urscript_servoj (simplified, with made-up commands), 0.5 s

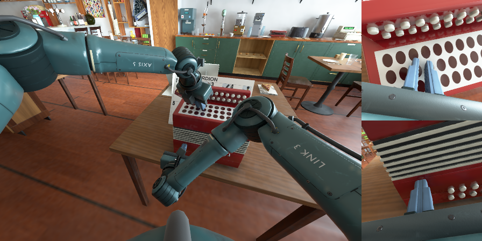R joints 88 -7 -132 100 -155 108 142, 484 -21 89, 94 -28 -21, -29 -96 0, 0. L joints 113 7 -111 78 -78 51 29, 558 -85 246, 39 -34 -85, -67 -74 -1, 12. Torso joints 340. Base. Head -1 38. Camera 111 -1 520, 79 -1 -61, -2 -100 0
right: servoj([1.5415, -0.1172, -2.3115, 1.7425, -2.7033, 1.8864, 2.4711])
right: rq_move(255)
left: servoj([1.9774, 0.1135, -1.9302, 1.3609, -1.3638, 0.8863, 0.5044])
left: rq_move(227)
set_torso([0.340])
set_base([0.000, 0.000, 0.0000])
set_head([-0.0176, 0.6658])

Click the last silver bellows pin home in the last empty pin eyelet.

right: servoj([1.5772, -0.0696, -2.2389, 1.7957, -2.6105, 1.8041, 2.4329])
left: servoj([1.9975, 0.1082, -1.9077, 1.3380, -1.3242, 0.9433, 0.4727])
set_base([0.001, 0.000, -0.0002])
